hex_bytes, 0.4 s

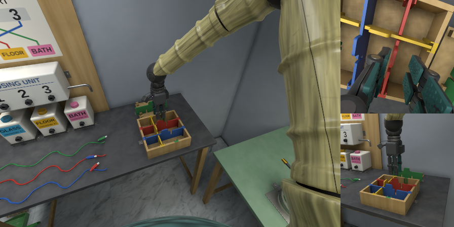R -57 544 599, 0 100 0, -36 0 93, 31. Camera 1460, 0 67 74, 100 0 0

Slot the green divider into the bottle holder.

7FBDD381C800800801B92
